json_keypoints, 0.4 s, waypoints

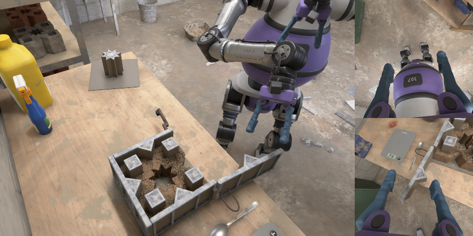R 711 -155 1072, 67 -9 -74, -49 -80 -34, 80. L 371 -64 1172, 0 0 -100, 0 -100 0, 100. Camera 1174 -328 1570, -67 -11 -73, -20 98 4
{"right": {"points": [631.1, -144.7, 1161.4, 735.4, -114.9, 1089.5, 686.5, -195.5, 1055.2]}, "left": {"points": [371.2, -63.5, 1292.3, 371.3, -123.5, 1172.3, 371.2, -3.5, 1172.3]}}

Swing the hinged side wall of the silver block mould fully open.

{"done": true}
